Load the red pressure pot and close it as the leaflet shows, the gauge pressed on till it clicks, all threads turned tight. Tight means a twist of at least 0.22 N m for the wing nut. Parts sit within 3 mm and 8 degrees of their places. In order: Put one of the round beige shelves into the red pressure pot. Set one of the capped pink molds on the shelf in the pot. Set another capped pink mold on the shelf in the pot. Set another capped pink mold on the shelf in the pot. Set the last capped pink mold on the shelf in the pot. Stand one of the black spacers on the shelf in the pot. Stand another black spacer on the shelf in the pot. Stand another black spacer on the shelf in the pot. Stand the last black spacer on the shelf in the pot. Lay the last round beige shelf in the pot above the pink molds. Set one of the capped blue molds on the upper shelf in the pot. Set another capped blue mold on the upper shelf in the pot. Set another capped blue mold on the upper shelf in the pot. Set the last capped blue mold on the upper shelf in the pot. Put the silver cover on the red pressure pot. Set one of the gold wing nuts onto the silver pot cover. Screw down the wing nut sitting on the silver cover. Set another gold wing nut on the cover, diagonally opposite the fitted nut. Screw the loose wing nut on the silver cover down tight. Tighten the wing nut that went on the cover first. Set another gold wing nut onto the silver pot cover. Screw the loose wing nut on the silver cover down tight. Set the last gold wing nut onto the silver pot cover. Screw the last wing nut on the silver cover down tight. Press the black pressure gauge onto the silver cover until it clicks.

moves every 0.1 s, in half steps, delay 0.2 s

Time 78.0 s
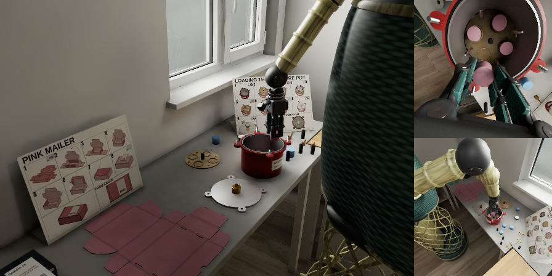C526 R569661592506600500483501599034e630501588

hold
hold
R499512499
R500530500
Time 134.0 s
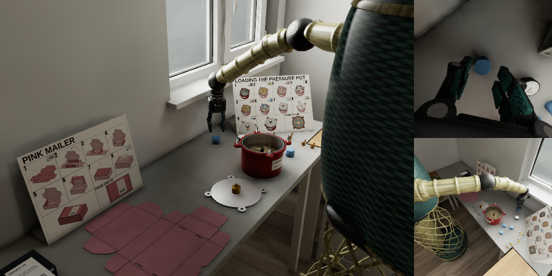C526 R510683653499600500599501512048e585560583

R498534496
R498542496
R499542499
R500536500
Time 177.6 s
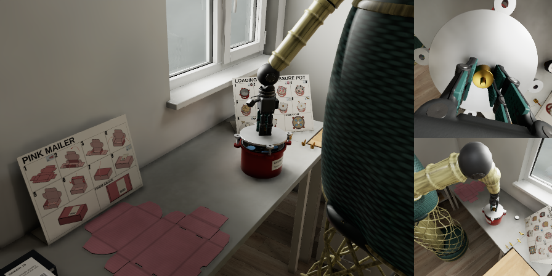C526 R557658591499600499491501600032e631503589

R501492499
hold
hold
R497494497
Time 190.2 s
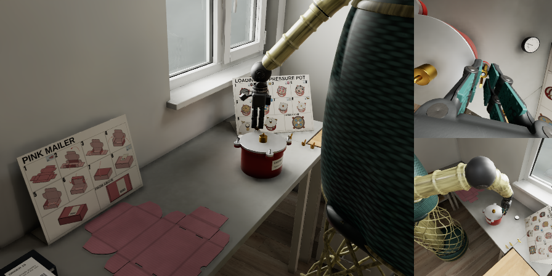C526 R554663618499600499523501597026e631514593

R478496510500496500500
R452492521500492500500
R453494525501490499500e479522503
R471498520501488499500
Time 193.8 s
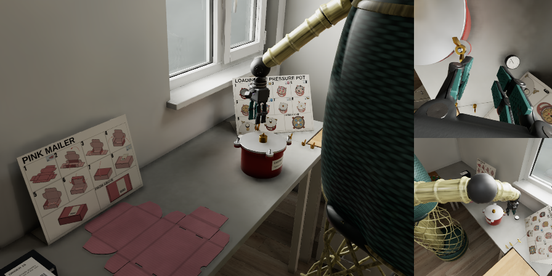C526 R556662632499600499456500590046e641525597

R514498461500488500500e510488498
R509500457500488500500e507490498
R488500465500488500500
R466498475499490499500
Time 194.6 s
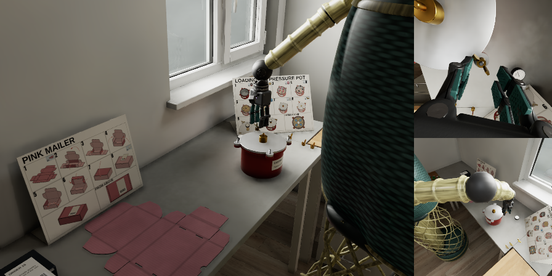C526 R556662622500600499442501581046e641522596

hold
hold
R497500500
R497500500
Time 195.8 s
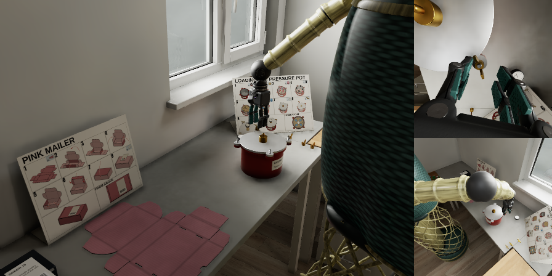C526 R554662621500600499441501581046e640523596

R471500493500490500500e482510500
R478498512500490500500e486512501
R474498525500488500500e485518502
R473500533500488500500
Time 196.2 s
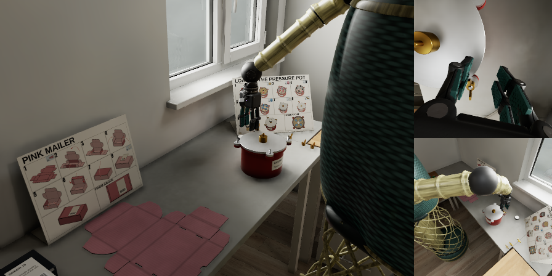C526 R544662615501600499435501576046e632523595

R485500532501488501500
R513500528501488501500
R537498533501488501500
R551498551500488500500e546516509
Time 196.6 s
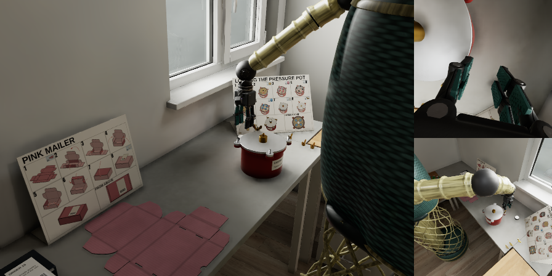C526 R539662621501600499429501570046e629527596

R550500558500488500500
R537502536500488500500
R524500506500490500500
R522498485501490499500
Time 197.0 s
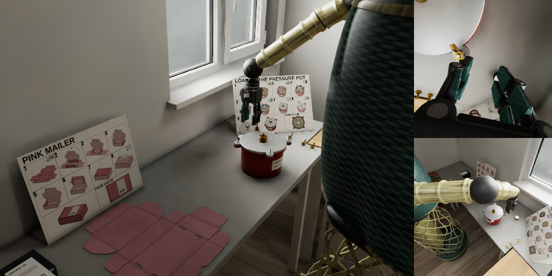C526 R549662631500600499423501564046e638530597

R527498473501488499500
R527498467500488500500
R516500464500488500500
R492500464499488499500e499496499
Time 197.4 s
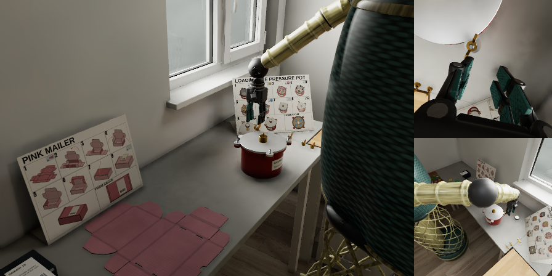C526 R554662630500600500418500557045e642528597

R469500453499490499500e480498498
R458500433500490500500e466490496
R458498424500488500500e461486495
R468496449500488500500e473496497
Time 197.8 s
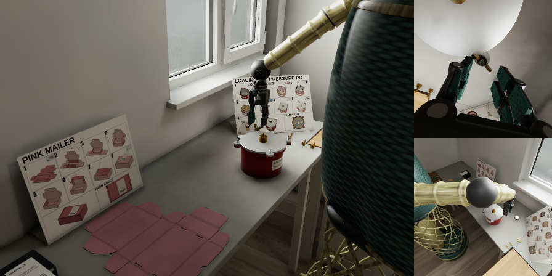C526 R554663622500600499413501550046e643526597

R472498480500488500500
R472502501500490500500
R467502513500490500500
R464500519500488500500
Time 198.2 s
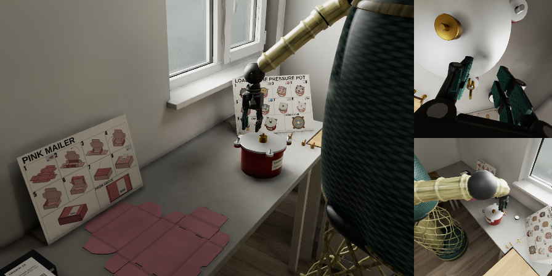C526 R546662611501600500409501542047e636525596

R473498524499488501500
R499498531499488501500
R518500546500488500500
R525500568500488500500e526522507
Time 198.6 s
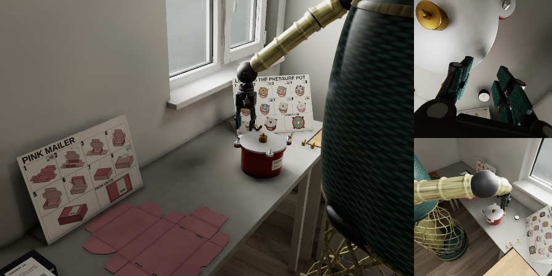C526 R540662614501600499406501534046e631528596

R522500574500490500500e526526507
R519502547500490500500e520516505
R519502517503488500500e517502502
R528502499503488500500e526496501
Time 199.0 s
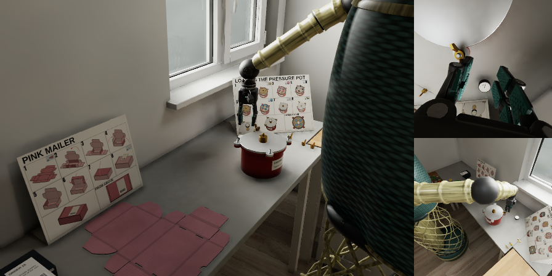C526 R544662627501600499403501526046e636532597

R535502488501488501500
R539502481500488500500
R531502469500488500500
R506502446500488500500
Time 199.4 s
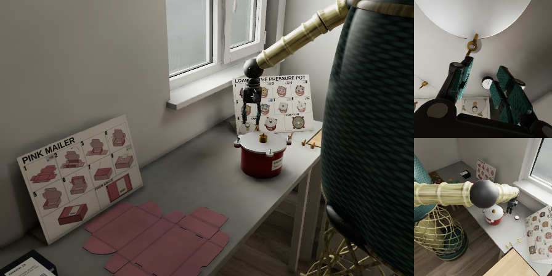C526 R549662629500600500401500517045e641532598

R492504437500486500500
R502506459500476500500e506498500
R512508487500458500500e519514503
R511506499499434499500e519516503
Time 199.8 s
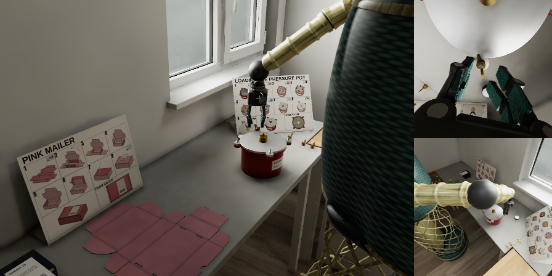C526 R552663620500600500400500508044e643528597

R504502501499430499500e511512502
R497498500500458500500
hold
hold
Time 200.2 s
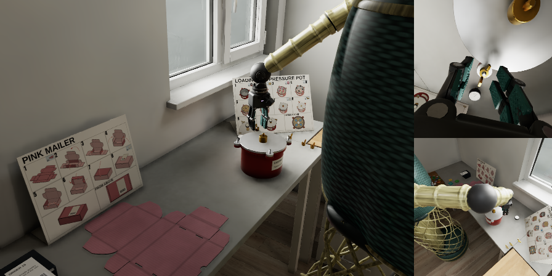C526 R555664618501600499406500466046e647531598

R501500499500502500460
R500502500500500500460
R499500499500500500460
R499498499500500500470
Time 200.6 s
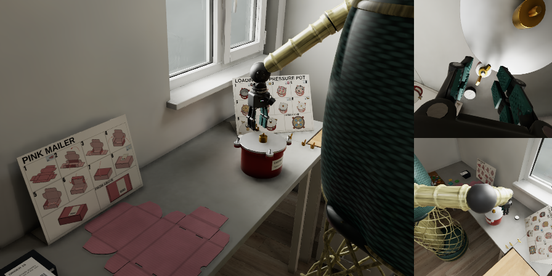C526 R554664618501600500408500461046e647531598

hold
hold
R500498497500514500500
R500498497500548500500
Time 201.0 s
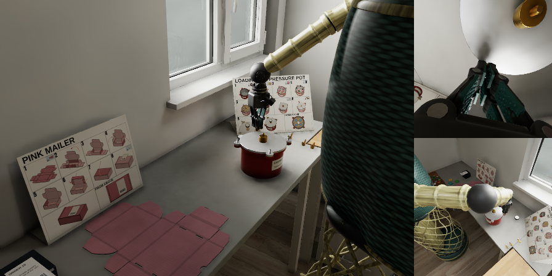C526 R554664618501600500408500460003e647531598

R500498497500574500500e491488498
R499498499500584500500
R499498499500572500500e491488498
R499498499500540500500
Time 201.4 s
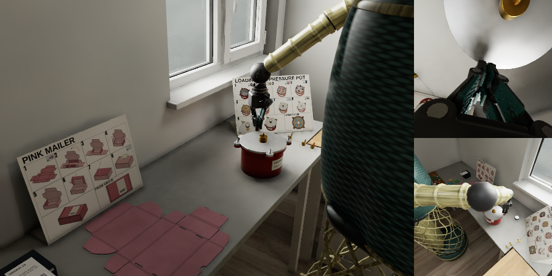C526 R554664618500600499400500491003e646529598

hold
hold
R499498499500500500510
hold
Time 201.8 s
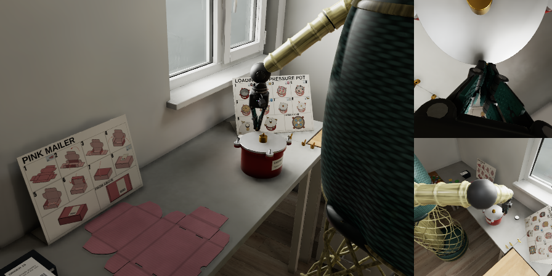C526 R554664618500600499403501524003e644528597

hold
hold
R501498499
R501486499
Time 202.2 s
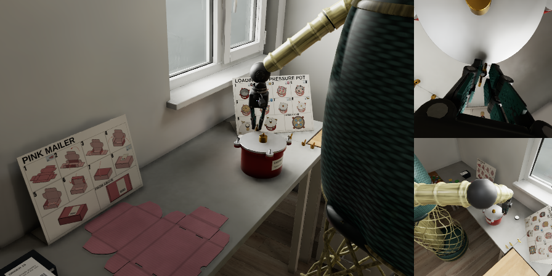C526 R554664618500600499403501524016e644528597

R501470499
R509452508500502500500e525476496
R522442520500506500528e538472494
R540464539500510500500e544486496
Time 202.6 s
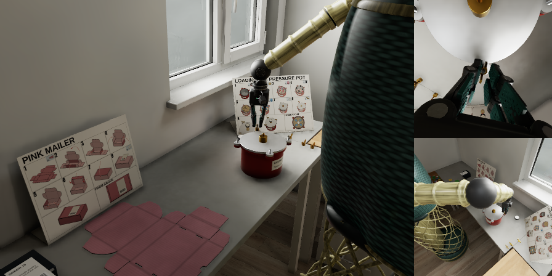C526 R554660618500600499403501524016e645526597

R560500556500514500500e545506500
R570526569500518500500e548522503
R573536571500518500500e547534505
R574536570500518500500e540532504
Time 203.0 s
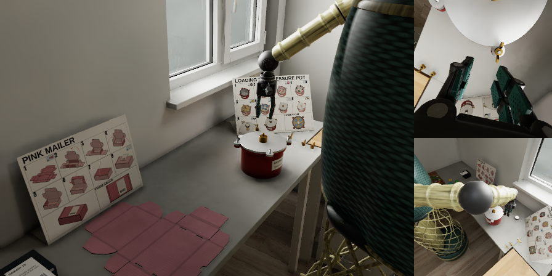C526 R565655628500600499405500532044e655523596

R574534570501518499500e536530502
R574534570501518499500e534530501
R574534570500518500500e534536501
R574536567500518500500
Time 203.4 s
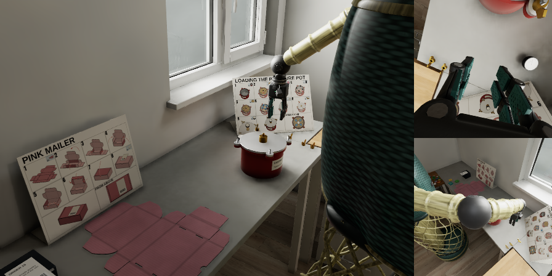C526 R581663644500600499411501545044e664530597

R572536567501518499500
R563548559503518500500
R549562547503518500500e503554505
R531560528501514499500e496550504
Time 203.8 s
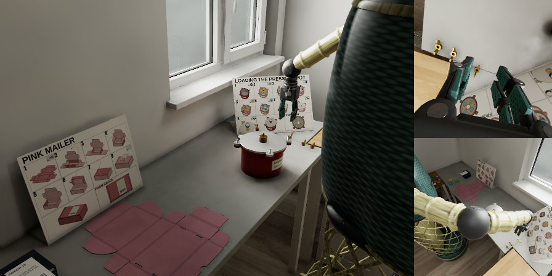C526 R598671659500600499418501557044e670538597

R512546514500510500500e489534503
R500524503
hold
R498498496503500500500
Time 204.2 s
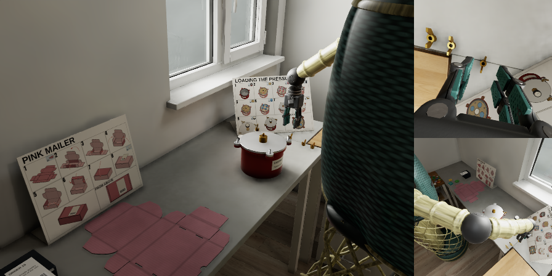C526 R604683664500600498424501565044e669548598

R497498497
hold
R497500500500500500476
R499508499
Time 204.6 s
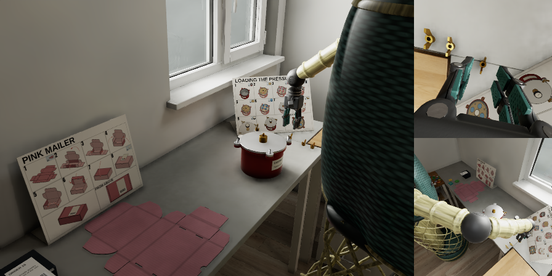C526 R603683664500600499424501565044e669548598

R500516497
R500528500
R500538503
R500542500
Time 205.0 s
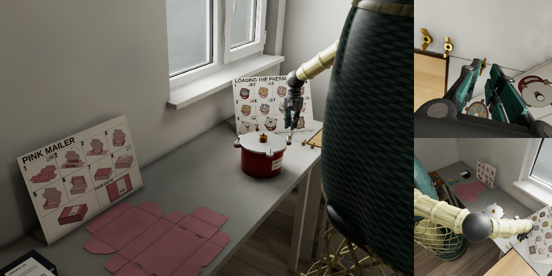C526 R603686664500600499424501565020e668549598

R499538499
R499532499
R499524499
R501514499
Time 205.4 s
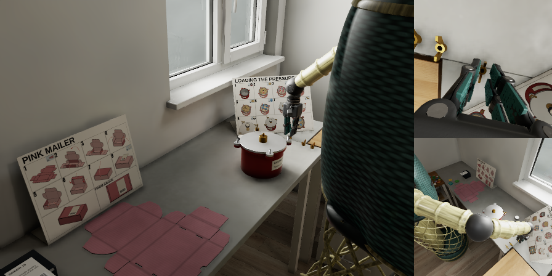C526 R603695664500600499424501565020e664555599

hold
hold
R499498499500502500480
hold
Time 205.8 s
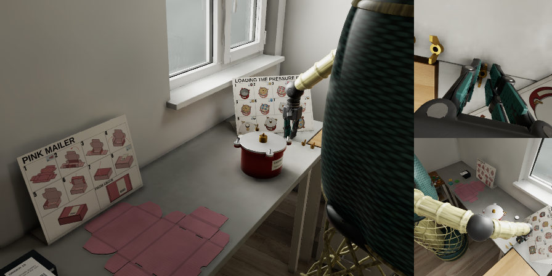C526 R603697664500600499424501565020e663557599

R499498499500500500500
hold
hold
hold
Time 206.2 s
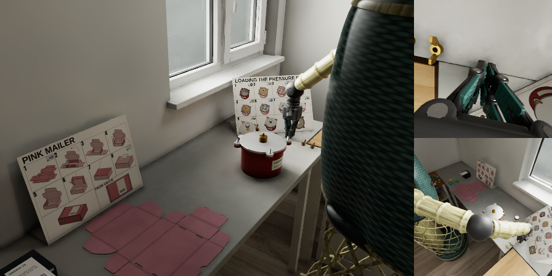C526 R603697664500600499424501565003e663557599

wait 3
R501498499
hold
hold
R499482499
R499460499e518474498
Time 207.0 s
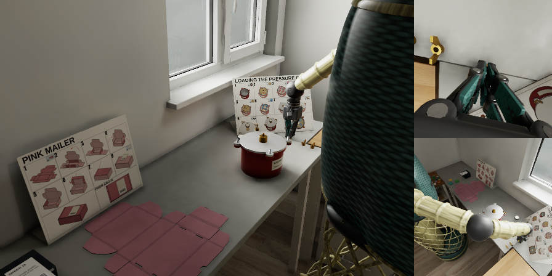C526 R604697664500600499424501565003e663557599

R498430496e528456496
R497410489e532438494
R486406468e528428493
R476422440e524432492
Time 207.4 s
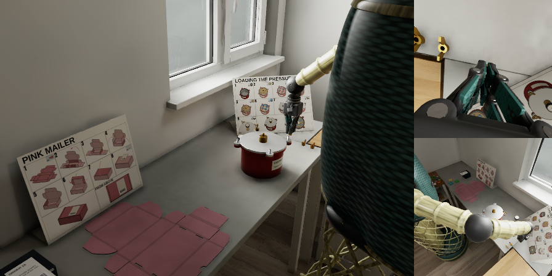C526 R604689664500600500424500565003e667552598

R462444420e516440491
R460462407e504448493
R458472403e494454495
R457472402e491458495
